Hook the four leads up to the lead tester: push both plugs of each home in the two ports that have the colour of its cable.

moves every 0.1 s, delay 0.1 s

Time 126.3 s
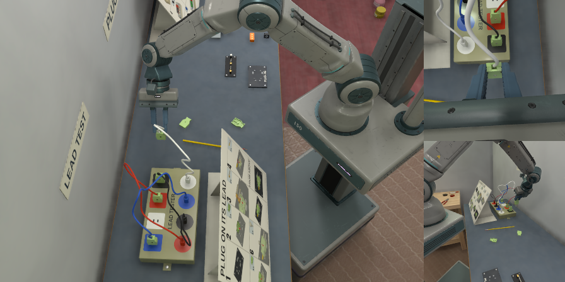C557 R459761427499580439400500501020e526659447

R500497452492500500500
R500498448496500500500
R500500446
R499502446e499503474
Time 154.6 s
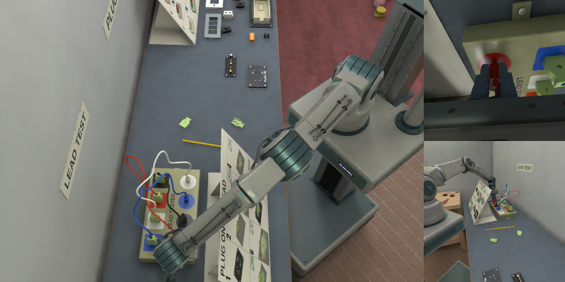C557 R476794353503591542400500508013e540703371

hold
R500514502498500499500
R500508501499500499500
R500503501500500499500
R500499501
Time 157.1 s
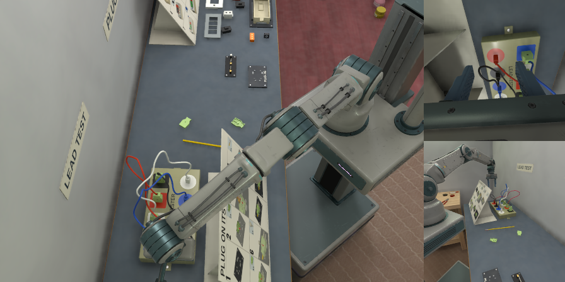C557 R474756335502598521400501507060e541686377

R499483499
R500493500
hold
hold
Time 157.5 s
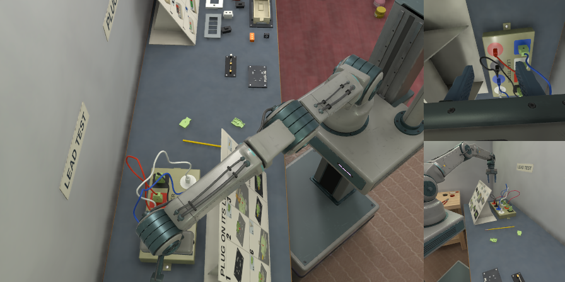C557 R474747334502598520400501507060e541683378

hold
hold
hold
hold
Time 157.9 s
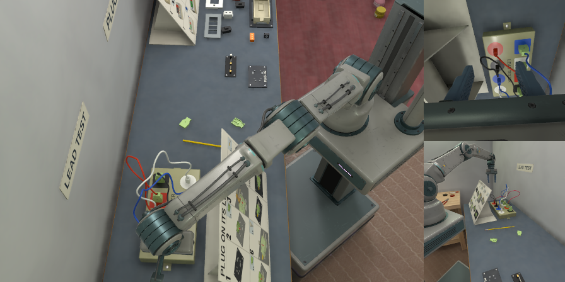C557 R474747334502598520400501507060e541683378

hold
hold
hold
hold
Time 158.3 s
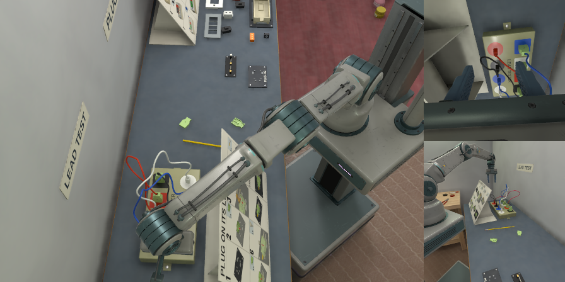C557 R474747334502598520400501507060e541683378

done
